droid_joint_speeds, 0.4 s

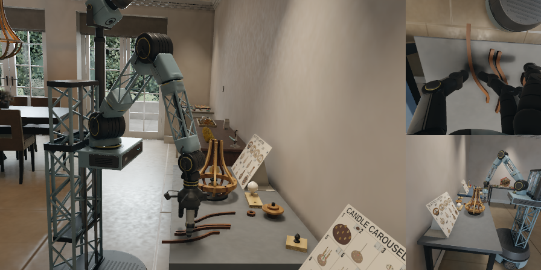R joints 39 40 6 120 -10 20 -126, 520 -306 56, 0 0 -100, -19 98 0, 20, tips 0 -23 175, 30 112 167, 0 20 178, -30 112 167. Torso joints 493. Base. Camera 655 -1475 674, -8 98 -20, 99 10 5

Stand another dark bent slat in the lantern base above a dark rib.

[-0.20, -0.10, -0.29, 0.07, 0.47, 0.02, 0.88, 0.86, 0.000, 0.000, 0.000, 0.000, 0.011, -0.010, 0.000, 0.000, 0.000, 0.000, 0.018, -0.014, 0.000, 0.000, 0.000, 0.000]
